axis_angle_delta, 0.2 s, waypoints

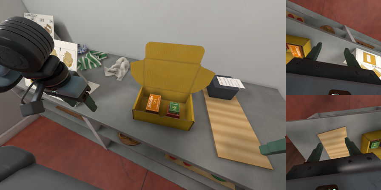R 388 -276 944, 17 1 -99, 0 100 1, 70. L 389 277 943, 18 0 -98, -1 100 0, 70. Base. Camera 220 22 1221, 68 19 -71, 27 -96 0

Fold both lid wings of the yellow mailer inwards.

right position: 0.9 0.2 0.3; rotation: 0.21 -0.22 0.95 3.7; gripper: 6.7
left position: 0.8 -0.2 0.4; rotation: -0.10 -0.17 -0.98 3.6; gripper: 6.7
base: 0.0 0.0 0.0
